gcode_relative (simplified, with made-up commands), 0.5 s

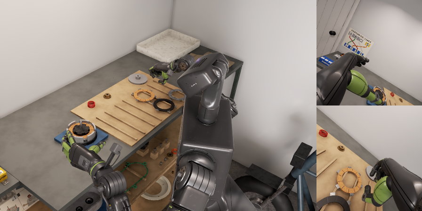R 242 -606 125, 22 -16 -96, 85 -45 27, 15, tips 17 26 107, 17 68 107, 6 44 74, -10 40 66, -22 39 60. L 406 107 305, 16 -96 -24, -97 -10 -24, 96, tips 15 12 123, 21 -106 124, 4 -106 125, -13 -107 122, -28 -104 102. Base. Camera 135 987 1107, 4 -81 -58, -99 -11 9

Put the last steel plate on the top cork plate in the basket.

T1 G91 G1 X-68.3 Y-69.4 Z-47.5 A6.4 B7.8 C0.1 S14.7
T2 G91 G1 X-0.2 Y-0.4 Z0.1
